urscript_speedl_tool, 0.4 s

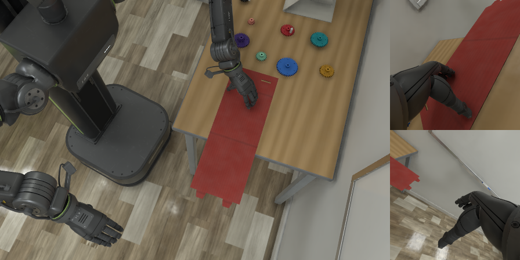R -242 881 95, 0 100 0, 87 0 -49, 81, tips 13 -10 103, 18 89 104, 3 89 105, -11 90 102, -24 88 86. L 134 1146 551, 0 100 -4, -72 3 70, 81, tips 13 10 103, 18 -89 104, 4 -89 106, -11 -90 102, -24 -88 86. Base. Camera 1160, -2 94 35, 100 2 0

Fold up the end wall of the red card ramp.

speedl(in_tool([0.001, 0.001, 0.000, 0.00, 0.00, 0.00]), a=5) # right
rq_move(0) # right
set_thumb([0.000, 0.000, 0.000]) # right
set_index([0.000, 0.000, 0.000]) # right
set_middle([0.000, 0.000, 0.000]) # right
set_ring([0.000, 0.000, 0.000]) # right
set_little([0.000, 0.000, 0.000]) # right
speedl(in_tool([0.003, -0.002, -0.092, 0.00, 0.00, 0.00]), a=5) # left
rq_move(0) # left
set_thumb([0.000, 0.002, 0.000]) # left
set_index([0.000, 0.000, 0.000]) # left
set_middle([0.000, 0.000, 0.000]) # left
set_ring([0.000, 0.000, 0.000]) # left
set_little([0.000, 0.000, 0.000]) # left
set_base([0.000, 0.000, 0.000])
